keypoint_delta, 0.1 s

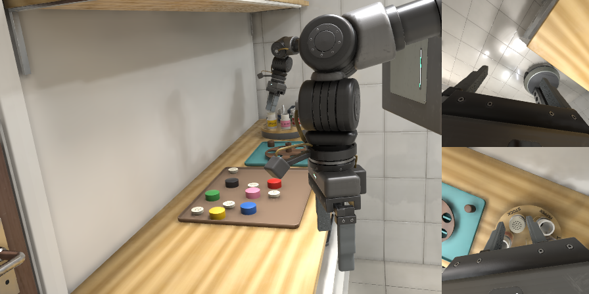R 193 368 1925, -33 94 -10, -27 0 96, 46. L 139 322 577, 0 100 0, -2 0 100, 110. Base. Camera 504, -3 27 96, 100 10 0

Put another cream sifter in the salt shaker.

R487487475502500495498500504 L500500499 B500500500
